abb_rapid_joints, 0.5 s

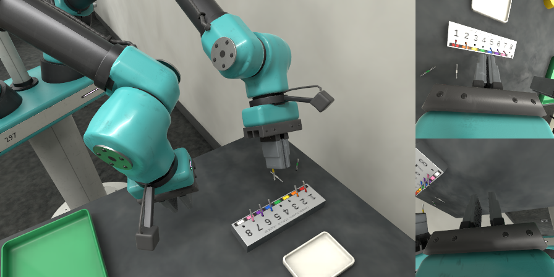R joints -9 55 74 -5 48 61, 758 -130 73, 6 29 -96, -76 -61 -23, 17. L joints -14 66 56 4 32 -15, 873 17 96, 43 -44 -79, -42 -87 26, 2. Camera 995 -351 467, -46 62 -64, 83 56 -6
T_ROB_R: MoveAbsJ [-8.6,55.5,73.9,-5.0,47.9,61.0], vmax, fine, tool0;
T_ROB_R: g_MoveTo 16.9;
T_ROB_L: MoveAbsJ [-13.7,65.6,55.6,4.2,32.2,-14.7], vmax, fine, tool0;
T_ROB_L: g_MoveTo 1.9;

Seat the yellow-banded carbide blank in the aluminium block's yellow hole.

T_ROB_R: MoveAbsJ [-8.3,54.7,75.9,-6.4,46.4,61.1], vmax, fine, tool0;
T_ROB_L: MoveAbsJ [-15.9,72.6,48.4,-20.0,35.8,-1.7], vmax, fine, tool0;
T_ROB_L: g_MoveTo 0.0;
